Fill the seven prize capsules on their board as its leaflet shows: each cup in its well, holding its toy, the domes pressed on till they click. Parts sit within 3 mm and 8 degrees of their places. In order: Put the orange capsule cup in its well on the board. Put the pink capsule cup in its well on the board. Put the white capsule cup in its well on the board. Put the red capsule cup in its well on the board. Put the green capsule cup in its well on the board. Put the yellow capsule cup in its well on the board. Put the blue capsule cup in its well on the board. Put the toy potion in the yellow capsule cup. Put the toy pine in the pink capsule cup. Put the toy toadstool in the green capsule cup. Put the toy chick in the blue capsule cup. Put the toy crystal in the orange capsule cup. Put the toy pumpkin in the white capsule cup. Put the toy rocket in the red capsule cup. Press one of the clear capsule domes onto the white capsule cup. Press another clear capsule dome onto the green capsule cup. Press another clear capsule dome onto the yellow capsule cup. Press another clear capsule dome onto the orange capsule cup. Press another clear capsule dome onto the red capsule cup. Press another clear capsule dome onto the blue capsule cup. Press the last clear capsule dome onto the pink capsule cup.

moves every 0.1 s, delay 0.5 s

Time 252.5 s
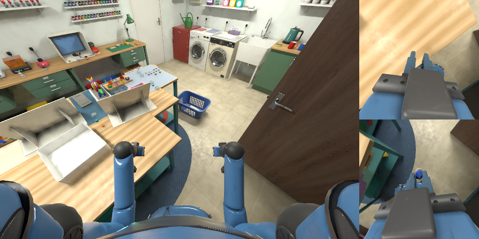C548 R557669339500591541600500500019e555656248 L442669339500591540600500500021e448656245 E500549

B502509455
B502507463
B502506471
B501504479
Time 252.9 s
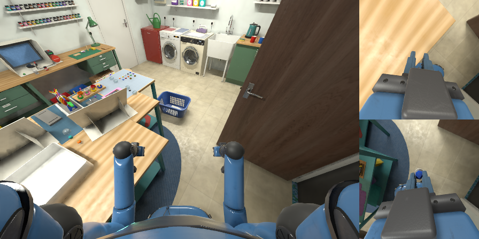C548 R557669339500591541600500500019e555656247 L442669339500591540600500500021e448656245 E500549

B500503487
hold
hold
hold
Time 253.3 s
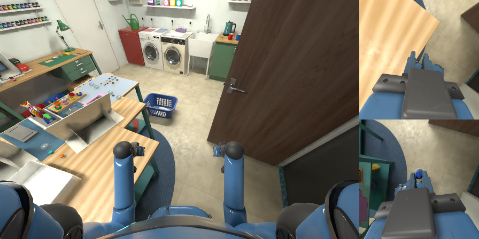C548 R557669339500591541600500500019e555656247 L442669339500591541600500500021e448656246 E500549

hold
L498500501
L488499503500497500500
L477497506500493500504
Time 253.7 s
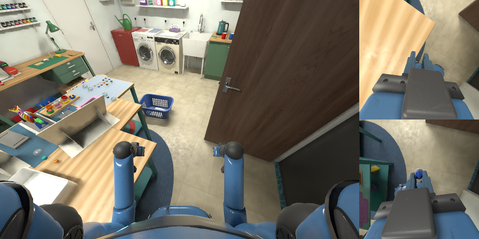C548 R557669339500591541600500500019e555656246 L442669339500591540600500500021e447656247 E500549

L464496510500490500500
L455495513500488500507
L451495514500488500500
L450495513499488500510
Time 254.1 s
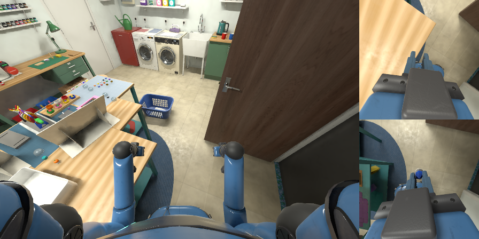C548 R557669339500591541600500500019e555656246 L442669339500591541600500500021e447656247 E500549

L450495513499488501500
L450494513500489501503
L450494512500490501500
L449494509500490501503
